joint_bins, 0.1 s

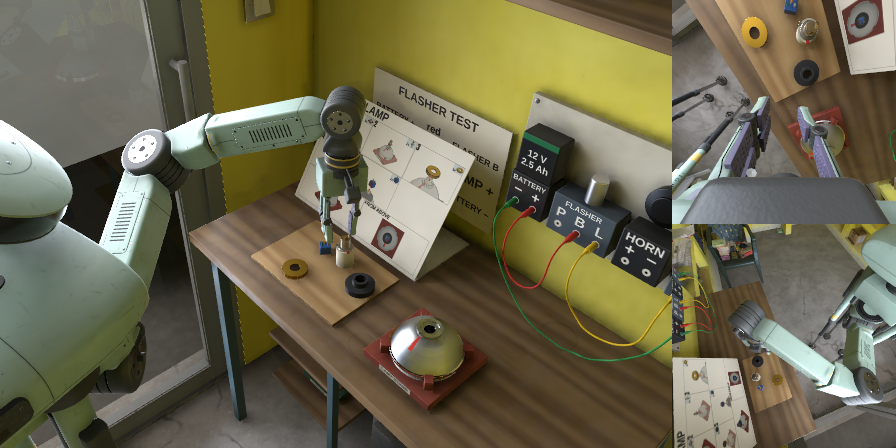R joints -33 111 69 93 67 109 64, 680 -143 211, -1 0 -100, 74 -67 -1, 36. Torso joints 574. Base. Camera -96 -630 965, 65 42 -63, 55 -84 1

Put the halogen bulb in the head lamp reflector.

128 126 134 119 133 125 125 76 128 128 128 128
